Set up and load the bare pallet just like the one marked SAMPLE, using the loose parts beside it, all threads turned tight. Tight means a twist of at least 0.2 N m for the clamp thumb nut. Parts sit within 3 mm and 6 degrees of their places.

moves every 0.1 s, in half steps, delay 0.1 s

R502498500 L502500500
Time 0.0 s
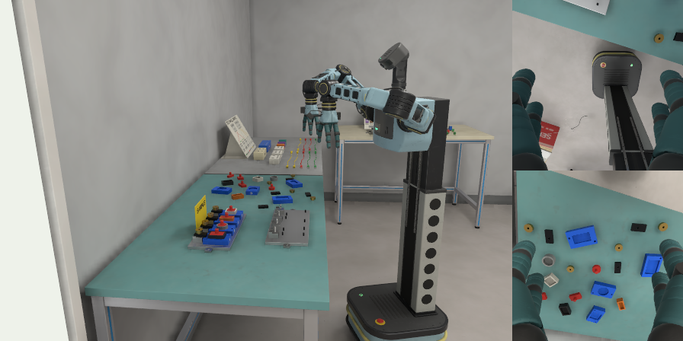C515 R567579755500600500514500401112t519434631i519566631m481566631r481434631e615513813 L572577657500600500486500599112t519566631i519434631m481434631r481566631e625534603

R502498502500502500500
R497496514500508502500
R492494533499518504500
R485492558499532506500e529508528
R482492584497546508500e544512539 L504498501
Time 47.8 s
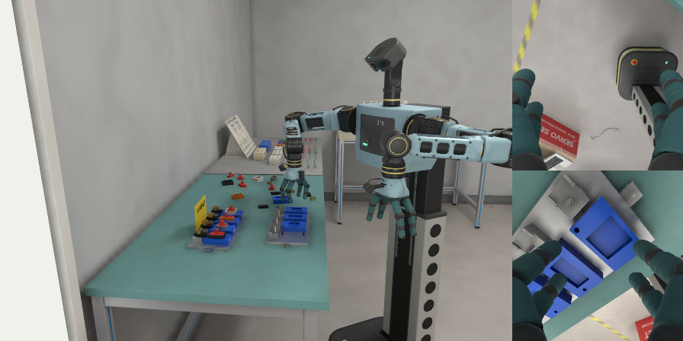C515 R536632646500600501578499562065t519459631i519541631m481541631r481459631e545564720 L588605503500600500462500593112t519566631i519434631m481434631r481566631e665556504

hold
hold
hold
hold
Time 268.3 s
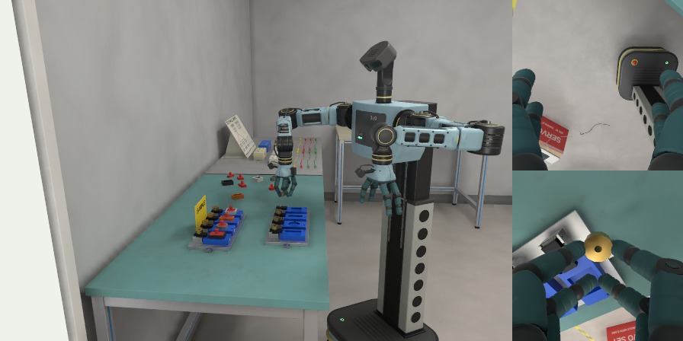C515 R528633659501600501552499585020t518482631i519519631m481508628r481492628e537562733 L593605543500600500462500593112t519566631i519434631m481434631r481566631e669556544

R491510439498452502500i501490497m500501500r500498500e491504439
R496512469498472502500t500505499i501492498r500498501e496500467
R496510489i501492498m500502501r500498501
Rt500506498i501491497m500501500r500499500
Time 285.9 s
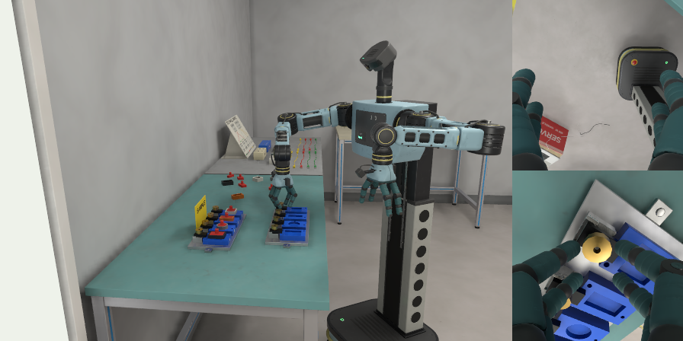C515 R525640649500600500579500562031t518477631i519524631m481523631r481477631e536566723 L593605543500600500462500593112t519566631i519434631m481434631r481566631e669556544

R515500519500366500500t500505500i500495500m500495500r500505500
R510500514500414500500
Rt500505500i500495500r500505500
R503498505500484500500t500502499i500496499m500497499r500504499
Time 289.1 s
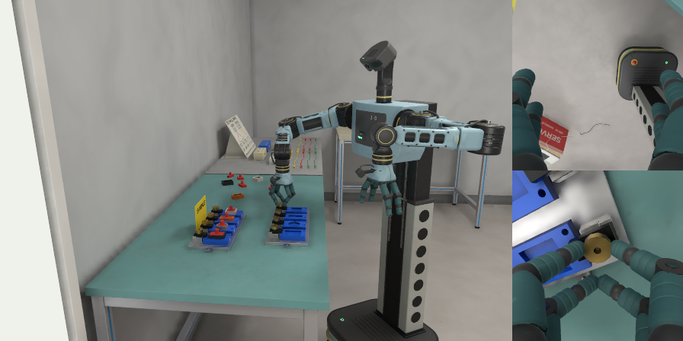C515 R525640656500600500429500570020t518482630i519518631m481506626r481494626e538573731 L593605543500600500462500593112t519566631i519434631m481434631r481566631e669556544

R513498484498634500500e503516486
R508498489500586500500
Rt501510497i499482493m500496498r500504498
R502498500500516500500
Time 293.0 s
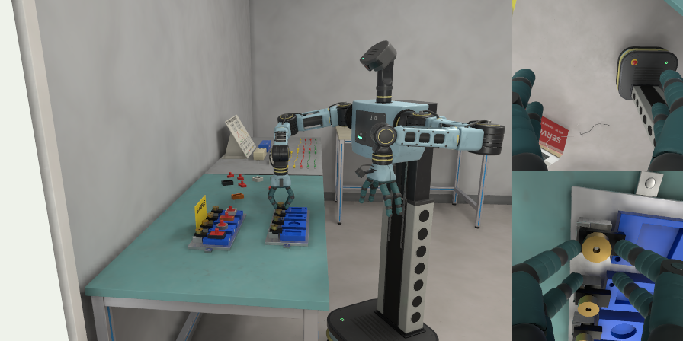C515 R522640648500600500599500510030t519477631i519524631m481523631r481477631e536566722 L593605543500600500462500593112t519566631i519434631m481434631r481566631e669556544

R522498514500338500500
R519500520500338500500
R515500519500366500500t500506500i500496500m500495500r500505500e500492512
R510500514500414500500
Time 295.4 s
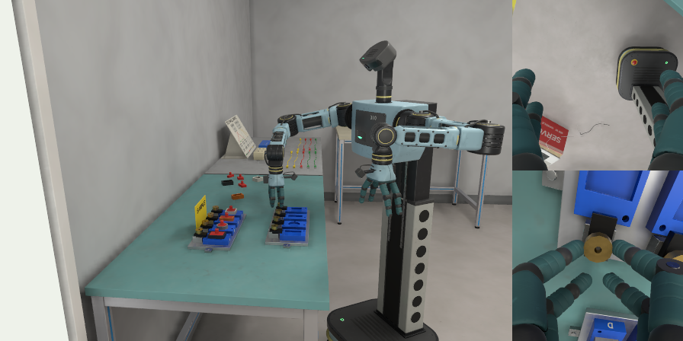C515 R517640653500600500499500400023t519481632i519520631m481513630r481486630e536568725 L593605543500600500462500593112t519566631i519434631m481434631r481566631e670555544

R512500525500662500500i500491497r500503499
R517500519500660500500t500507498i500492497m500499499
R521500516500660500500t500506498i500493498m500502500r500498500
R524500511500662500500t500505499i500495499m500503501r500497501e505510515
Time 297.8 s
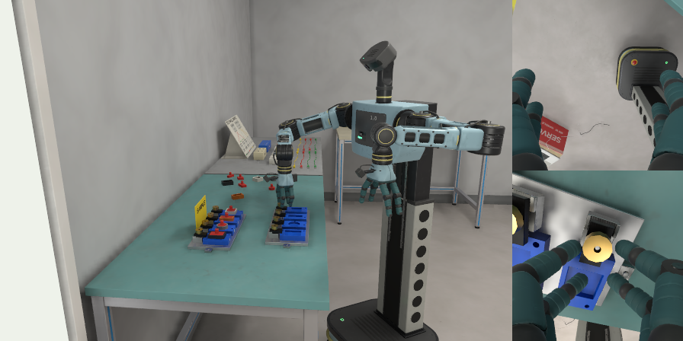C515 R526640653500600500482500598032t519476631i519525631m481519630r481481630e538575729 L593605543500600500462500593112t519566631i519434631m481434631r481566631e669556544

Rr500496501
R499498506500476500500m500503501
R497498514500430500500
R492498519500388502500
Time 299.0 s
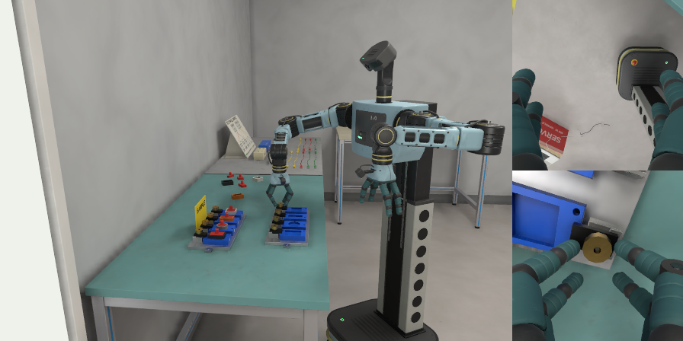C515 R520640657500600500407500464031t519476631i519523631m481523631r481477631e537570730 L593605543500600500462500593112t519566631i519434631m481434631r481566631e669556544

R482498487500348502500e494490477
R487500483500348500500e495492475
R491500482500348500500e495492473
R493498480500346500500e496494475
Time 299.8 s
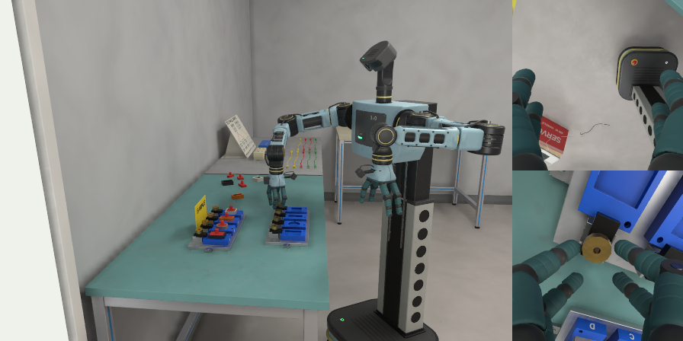C515 R518640650500600499548499412031t519476631i519523631m481523631r481477631e536568723 L593605543500600500462500593112t519566631i519434631m481434631r481566631e669556544

R517500487500348502500e499496486
R522500490500346502500e498494487
R525500495500346502500e499496494
R523498498500372500500t500506500i500495500m500495500r500505500e499494496
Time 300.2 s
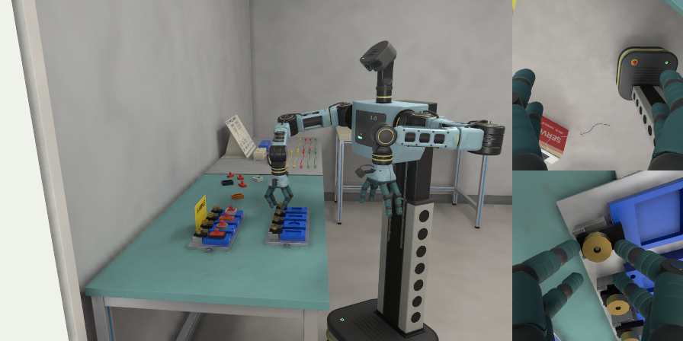C515 R521640648500600499597500478031t519476631i519523631m481523631r481477631e536567721 L593605543500600500462500593112t519566631i519434631m481434631r481566631e669556544

R514498501500418500500
Rt500506500i500495500
Rt500505498i500494498m500494498r500506498
Rt500514494i500480492m500482492r500518492
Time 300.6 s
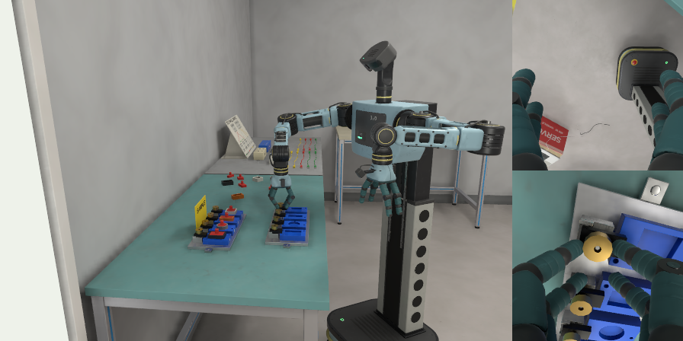C515 R522640648500600500599500513023t519481632i519520631m481518631r481482631e536566721 L593605543500600500462500593112t519566631i519434631m481434631r481566631e669556544

Rt500520491i500469485m500472486r500528486
R499498504500524500500t500518492i500473487m500479490r500520490
R491498504500566500500t500517493i500474488m500489495r500511495
R485498505500604500500t500515494i500477490m500492497r500508497
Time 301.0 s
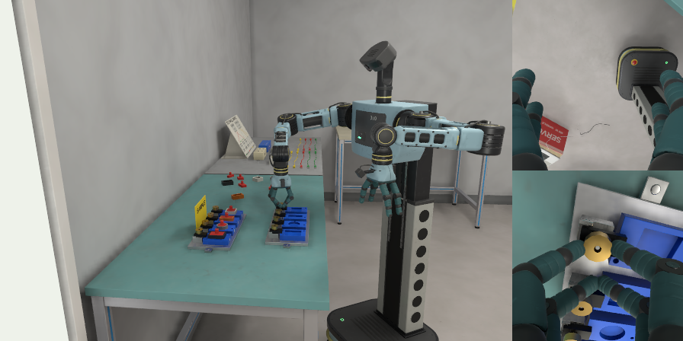C515 R522640648500600500600500501020t519482630i519519631m481506626r481495626e536566721 L593605543500600500462500593112t519566631i519434631m481434631r481566631e669556544

R482498509500628500500t500514495i500479492m500494498r500506498e500504498
R483498513500638500500t500513495i500480492m500495498r500505498e501504504
R485498516500642500500t500512496i500482493m500496498r500504498e501504506
R486498520500644500500t500511497i500483494m500497499r500503499e502506513
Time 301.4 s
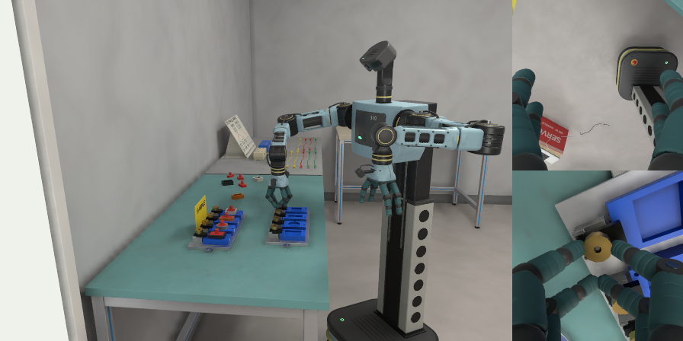C515 R519641649500600500576500434020t519482631i519519631m481506627r481494627e536567722 L593605543500600500462500593112t519566631i519434631m481434631r481566631e670556544

R490498523500644500500t500510497i500484495m500498500r500502500e501504514
R496498524500644500500i500485495m500499500r500501500
R500498524500644500500t500509497i500487495m500499500r500500499
R504500525500644500500t500508498i500488496m500501500r500498500
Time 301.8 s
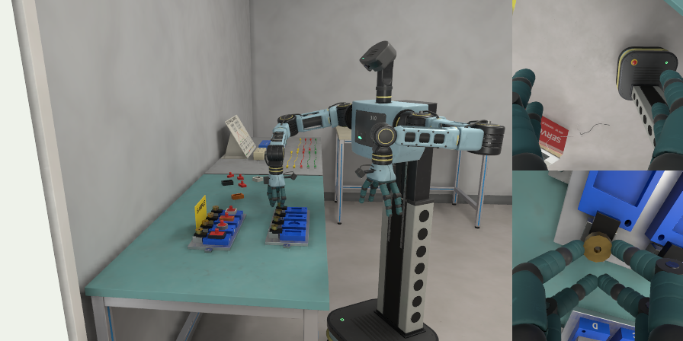C515 R517640652500600500506500400021t519482631i519519631m481507627r481493627e536568725 L593605543500600500462500593112t519566631i519434631m481434631r481566631e670556544

R508500524498644500500t500507498i500490497m500503501r500497501e504506523
R512500523498644500500t500507498e504504523
R517498519500644498500i500491497m500503501r500498501
R516498515500620498500i500490497
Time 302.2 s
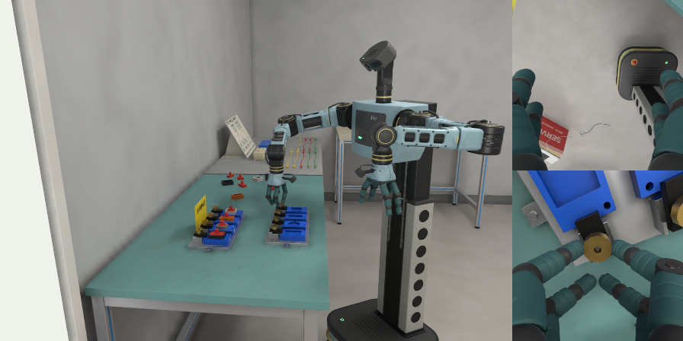C515 R518640656500600499433499426022t519481631i519519631m481509628r481490628e537569729 L593605543500600500462500593112t519566631i519434631m481434631r481566631e669556544

R510498510500578498500
Ri500488496m500499500r500501500
Rt500508498
hold
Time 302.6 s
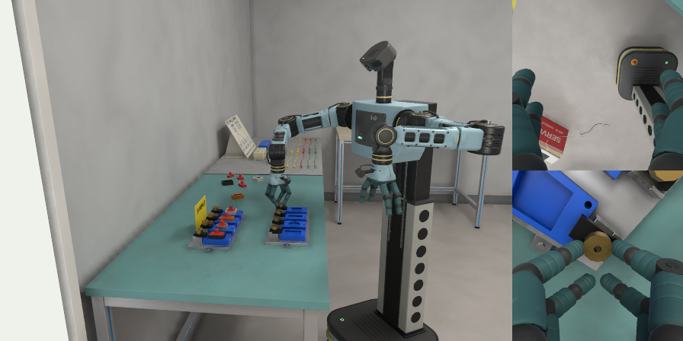C515 R519640657500600500412500452022t518481631i519519631m481510628r481491628e537570730 L593605543500600500462500593112t519566631i519434631m481434631r481566631e669556544

hold
Rt500507498i500489496
Rt500512496i500482493m500494497r500506497
Rt501518492i500473487m500485492r500515492
R506500503500522500500t501521491i499470485m500482490r500517490
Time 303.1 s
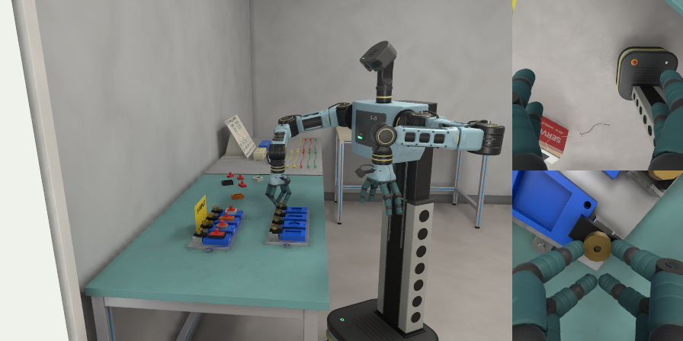C515 R519640657500600500412500453021t518482631i519519631m481507627r481493627e537570730 L593605543500600500462500593112t519566631i519434631m481434631r481566631e669556544

R511498504500560500500t501521491i499469485r500516491
R518498503500594500500t500521491i499468484m500484491r500516491
R520498502500614500500i499468484e503506507
R521498498500622500500i499469484e502504502
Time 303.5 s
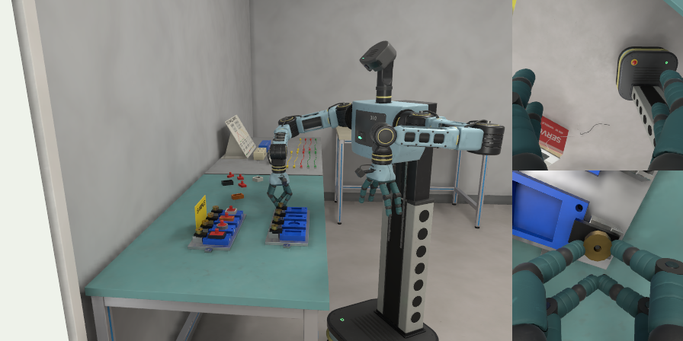C515 R521641658500600500400500492019t518482631i519518631m481505627r481495626e538571731 L593605543500600500463500593112t519566631i519434631m481434631r481566631e669556544

R521498494500624500500
R518498493500606500500i499471485m500485491r500515492
R511498494500570500500
Rt501517494i499475489m500489495r500511495
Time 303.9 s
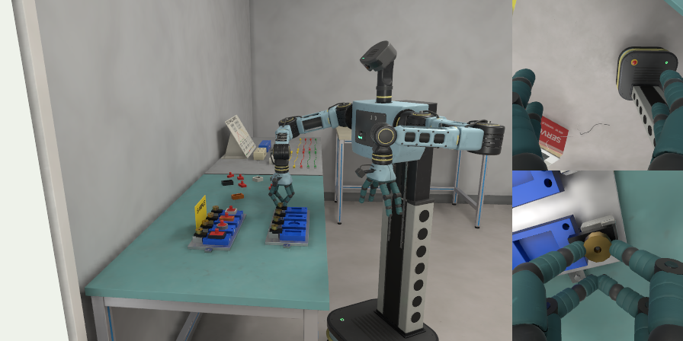C515 R524640657500600500410500544018t518483631i519518631m481505627r481495626e538572731 L593605543500600500462500593112t519566631i519434631m481434631r481566631e669556544

Rt501518493i499473487m500487493r500513493
Ri499472486
Ri499472487
Rt501517493i498473487m500488493r500512493
R504500501500524500500i498474488m500489494r500511494
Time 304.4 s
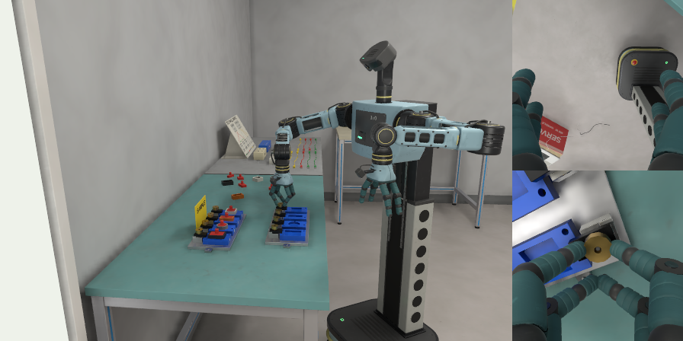C515 R524640656500600500415500553019t518483631i519518631m481506627r481495627e538572731 L593605543500600500462500593112t519566631i519434631m481434631r481566631e669556544

R509500496500566500500t501516494i498475489
R511498494500582500500i498475489r500510495
R509498496500564500500i498475489
Ri498475488m500490495
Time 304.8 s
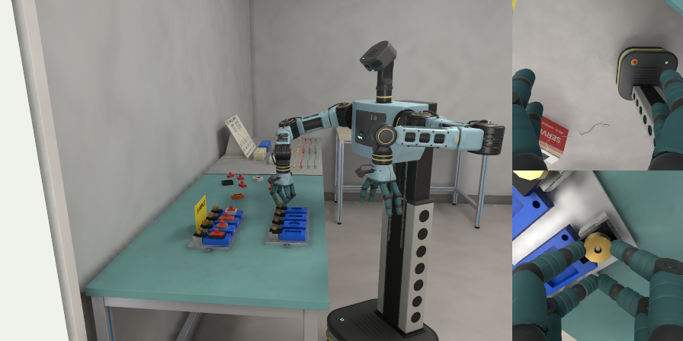C515 R525640656500600500434500575019t518483631i519518631m481506627r481495627e538574730 L593605543500600500462500593112t519566631i519434631m481434631r481566631e669556544

Ri498475488
Rt502515494i497475489
Ri497475489
Ri497475489
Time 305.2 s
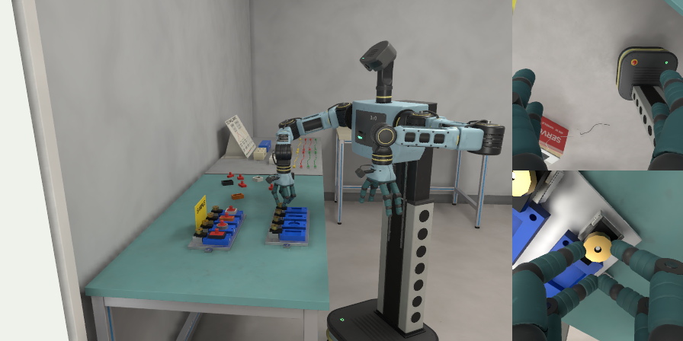C515 R526640655500600500441500581019t517483631i519518631m481506627r481495627e538574730 L593605543500600500462500593112t519566631i519434631m481434631r481566631e669556544

Rt500508498i498487496m500495498r500505498
Rt499500500i500500499m500500499r500499500
Rt500498500i500502500m500502500r500498500
R502500502t500496500i500504500m500504500r500496500
Rt501493500i500507500m500511502r500489502
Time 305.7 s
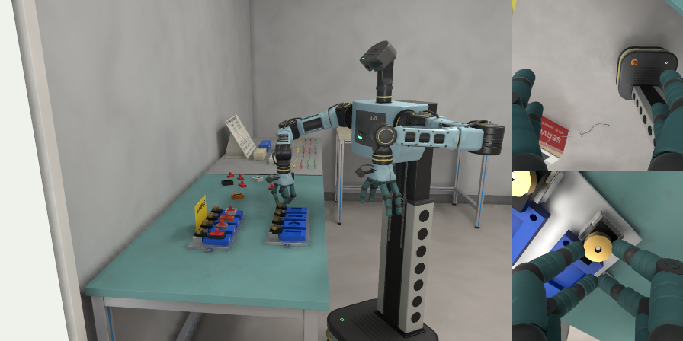C515 R526640655500600500442500581023t517481631i519520631m481507627r481493627e538574730 L593605543500600500462500593112t519566631i519434631m481434631r481566631e669556544

Rt501493500i500507500m500513503r500487503
Rt501497500i500502500m500512503r500487503
Rm500509502r500491502
hold
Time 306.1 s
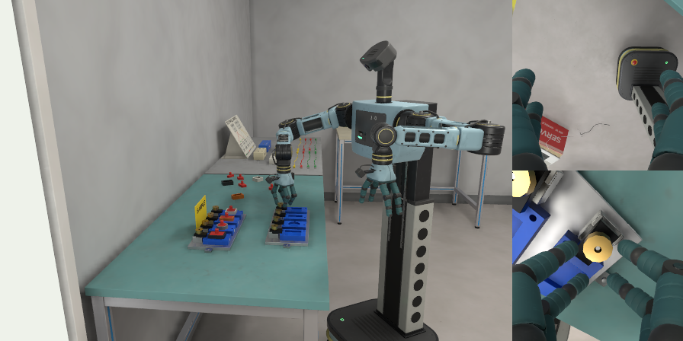C515 R526640655500600500442500581036t518474631i519527631m481519630r481481630e538574730 L593605543500600500462500593112t519566631i519434631m481434631r481566631e669556544

Rr500497501
hold
hold
R499486504t500498500i500502500m500503500r500497500
R497472508498502502500r500497500
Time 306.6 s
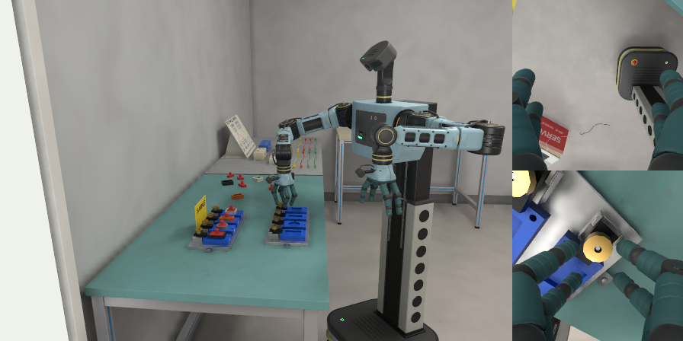C515 R526640655500600500442500581034t518475631i519525631m481524631r481476631e538574730 L593605543500600500462500593112t519566631i519434631m481434631r481566631e669556544

R486452520e497472518
R471440537500504500500
R450446564500506500500
R429462587500508500500
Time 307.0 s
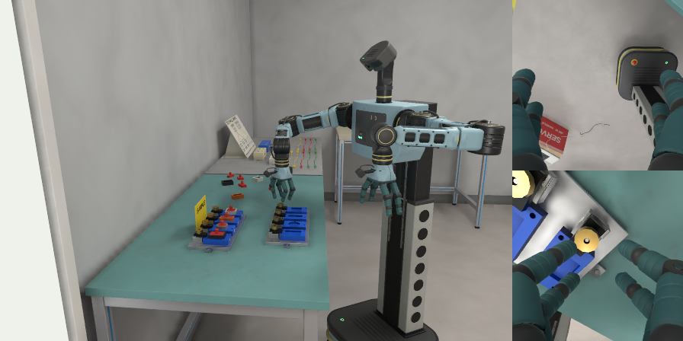C515 R522632660500600499444500583038t518473631i519527631m481526631r481473631e538570735 L593605543500600500462500593112t519566631i519434631m481434631r481566631e669556544

R412480604500510500500
R404490614500510500500
R399496620500510500500
R398500624502510500500
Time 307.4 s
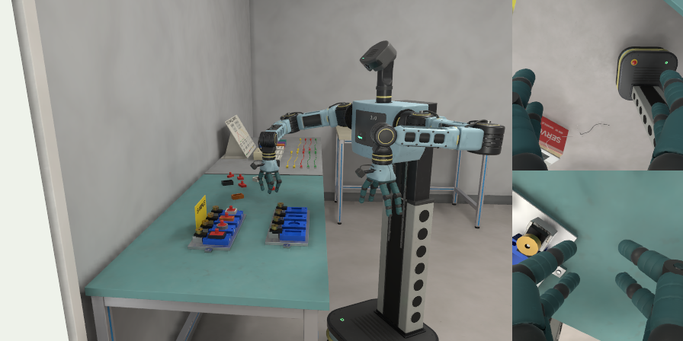C515 R506630677500600499448501585038t518473631i519527631m481526631r481473631e541568745 L593605543500600500462500593112t519566631i519434631m481434631r481566631e669556544

R398502624502510500500e516490535
R398506624502512500500e512492525
R396516623500512502500e504496511
R398528622500512502500e498502498
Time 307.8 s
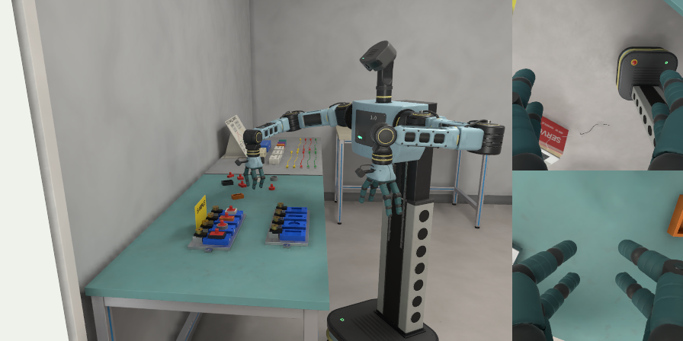C515 R489631696501600499453501588038t518473631i519527631m481527631r481473631e543566750 L593605543500600500462500593112t519566631i519434631m481434631r481566631e669556544

R406536613502510502500
R416538600502508502500
R437532576502506502500
R458524553
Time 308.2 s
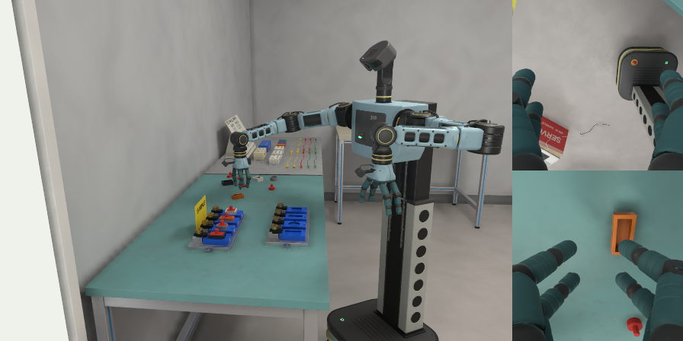C515 R476636711501600499457501590038t518473631i519527631m481527631r481473631e543567748 L593605543500600500462500593112t519566631i519434631m481434631r481566631e669555544

R478514529
R491506515
hold
hold
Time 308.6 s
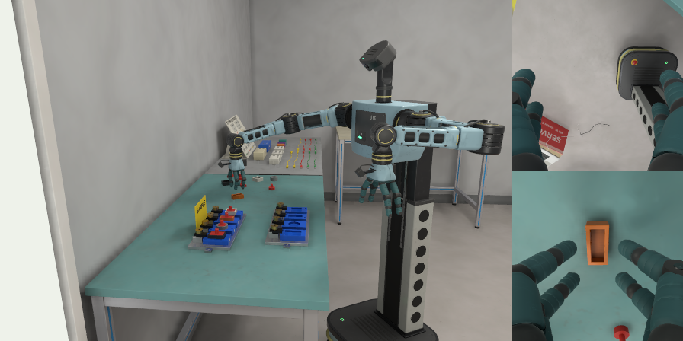C515 R472638716500600499459501591038t518473631i519527631m481527631r481473631e542569746 L593605543500600500462500593112t519566631i519434631m481434631r481566631e669555544

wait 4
R502500498
hold
hold
R502498498
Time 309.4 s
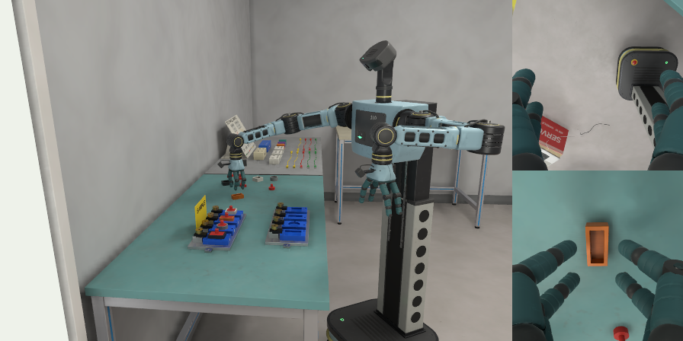C515 R472639716500600500459500591038t518473631i519527631m481527631r481473631e542569746 L593605543500600500462500593112t519566631i519434631m481434631r481566631e669555544

hold
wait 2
R504518501
R504538503
R504552503
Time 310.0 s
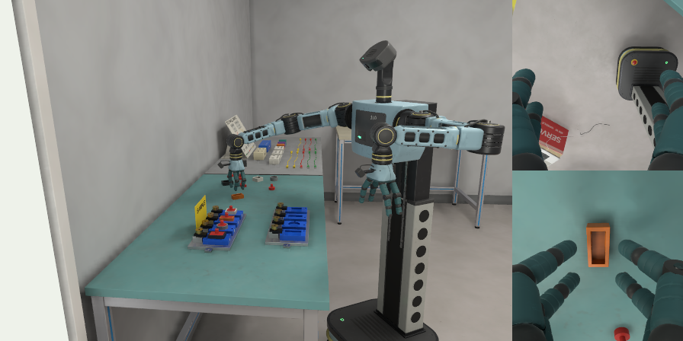C515 R472641716500600500458500591038t518473631i519527631m481527631r481473631e541570745 L593605543500600500462500593112t519566631i519434631m481434631r481566631e669555544

R502552502
R502544500
R502532500
hold
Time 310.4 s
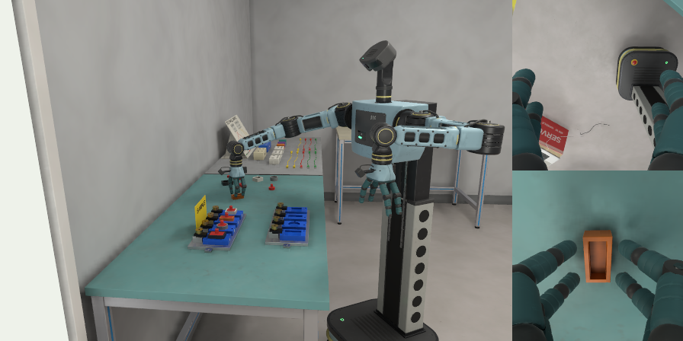C515 R472648716500600500459501591038t518473631i519527631m481527631r481473631e541573742 L593605543500600500462500593112t519566631i519434631m481434631r481566631e669555544

hold
hold
Rt500506500i500493500m500495501r500506500
Rt500505500i500496500m500497501r500504500
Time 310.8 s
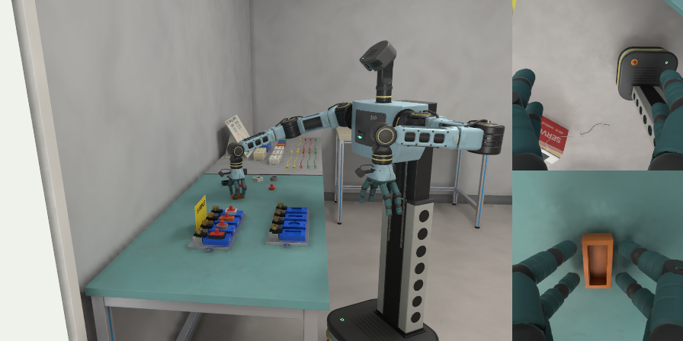C515 R472650716500600500459500591037t518473631i519527631m481526631r481473631e541574742 L593605543500600500462500593112t519566631i519434631m481434631r481566631e669555544

Rt500507498i500490497m500491498r500510498
Rt500505500i500495500m500495500r500504500
Rt500505500i500495500m500495500r500505500
Rt500504499i500494498m500493498r500506498
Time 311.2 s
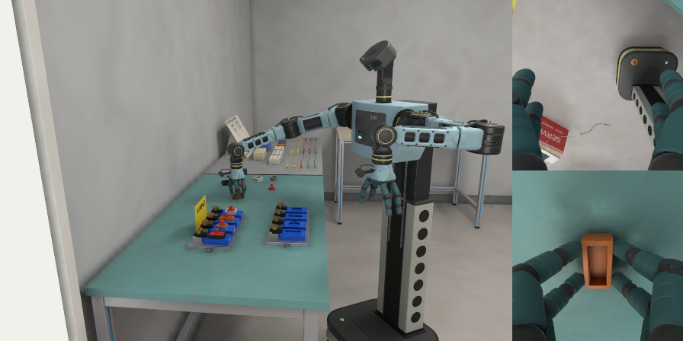C515 R472650716500600500458500591025t518480631i519521631m481521631r481479631e541574742 L593605543500600500462500593112t519566631i519434631m481434631r481566631e669555544

Rt500511495i500482493m500482493r500518493
Rt500517492i500472487m500472487r500527487
Ri500472487r500527487
Rm500473487r500526488
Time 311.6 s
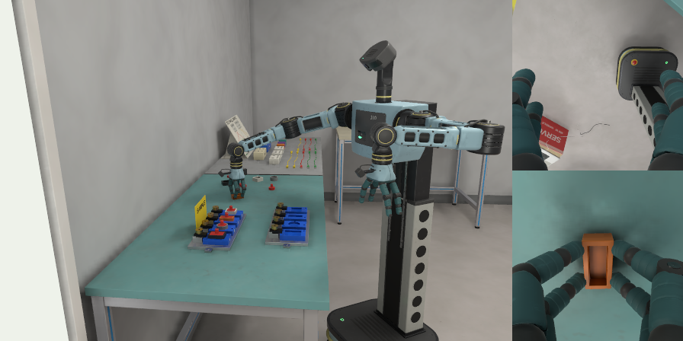C515 R472650716500600500458500591022t518481630i519520631m481520631r481481630e541574742 L593605543500600500462500593112t519566631i519434631m481434631r481566631e669555544

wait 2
R504484499
R507466495502496500500
R518434479502482500500
R534404458500462500500e506460534
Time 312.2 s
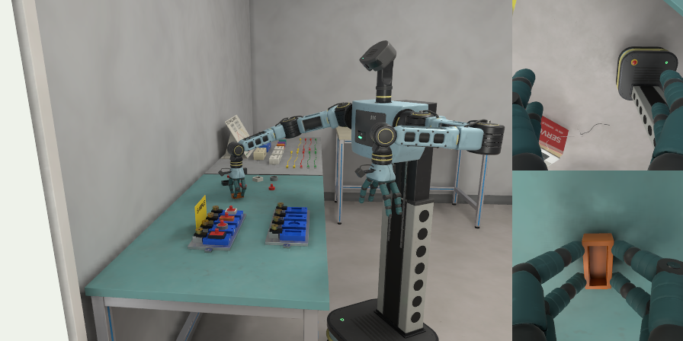C515 R473647715500600500457500590022t518481630i519519631m481519631r481481630e542572744 L593605543500600500462500593112t519566631i519434631m481434631r481566631e669555544

R556386429500438500500e504450533
R575382402500416498500
R591402383500398498500
R599428372500388498500
